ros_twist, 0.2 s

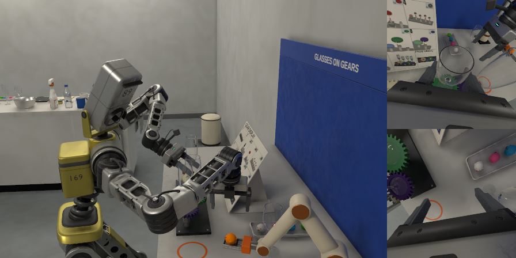R 431 -335 143, 11 23 -97, 89 -45 0, 107. L 365 -128 204, 69 -53 -50, -61 -79 0, 62. Base. Camera 5 -1307 769, 28 91 -31, 95 -30 -2

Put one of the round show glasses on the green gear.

right_twist: {linear: {x: 0.000, y: 0.000, z: 0.000}, angular: {x: 0.00, y: 0.00, z: 0.00}}
right_gripper: {position: 0.107}
left_twist: {linear: {x: 0.000, y: 0.000, z: 0.000}, angular: {x: -0.01, y: 0.01, z: 0.02}}
left_gripper: {position: 0.059}
cmd_vel: {linear: {x: 0.000, y: 0.000}, angular: {z: 0.00}}
